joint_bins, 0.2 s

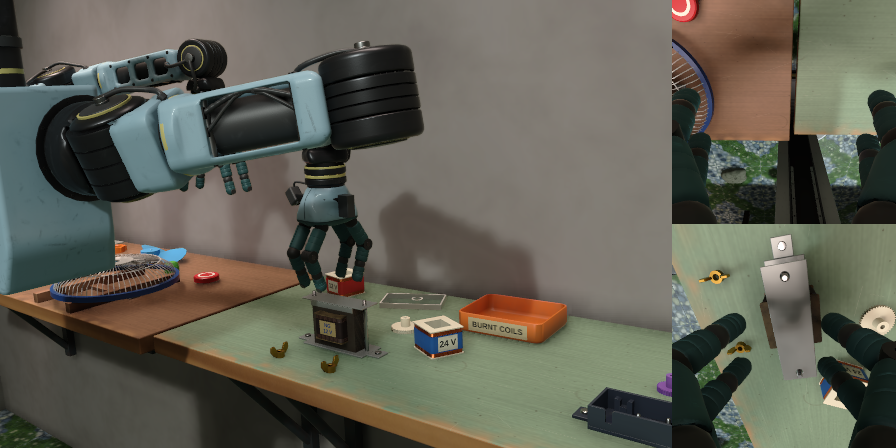R joints 111 67 -112 126 96 -83 66, 385 -240 111, -1 1 -100, 99 -15 -1, 51, tips 19 -34 131, 19 34 131, -19 34 131, -19 -34 131. L joints 108 31 -90 100 -73 97 -20, 440 80 226, 0 0 -100, 0 -100 0, 112, tips 19 66 131, 19 -66 131, -19 -66 131, -19 66 131. Torso joints 639. Base. Camera -332 -894 367, 73 65 -18, 65 -75 -6

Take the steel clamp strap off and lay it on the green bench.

120 128 125 125 119 136 113 119 128 128 128 128 128 128 128 128 128 128 128 128 128 128 128 128 128 128 128 255 128 128 128 128 128 128 128 128 128 128 128 128 128 128 128 128
